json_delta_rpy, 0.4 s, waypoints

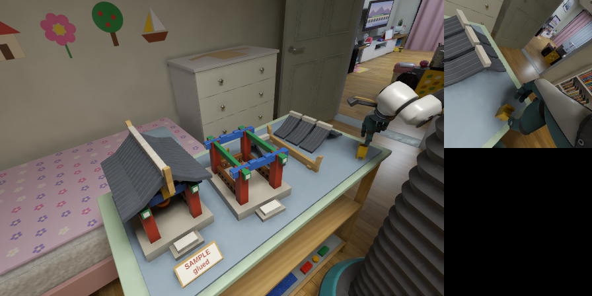R 36 -376 97, 0 0 -100, -58 -82 0, 42, tips 15 19 124, 24 75 126, 6 76 125, -10 41 66, -21 39 60. Base. Camera 660 210 545, -12 -83 -55, -98 18 -7

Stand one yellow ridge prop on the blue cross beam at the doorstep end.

{"arm": {"position": {"x": 2.9, "y": 0.5, "z": -38.4}, "rotation": {"roll": -0.1, "pitch": -0.4, "yaw": 0.0}, "grip": 0.43, "thumb": {"thumb_x": 0.1, "thumb_y": 0.2, "thumb_z": -0.1}, "ring": {"ring_x": 0.0, "ring_y": 0.0, "ring_z": -0.5}, "little": {"little_x": 0.2, "little_y": -0.1, "little_z": 0.0}}, "base": {"forward": -0.3, "left": 0.1, "turn_left": 0.0}}
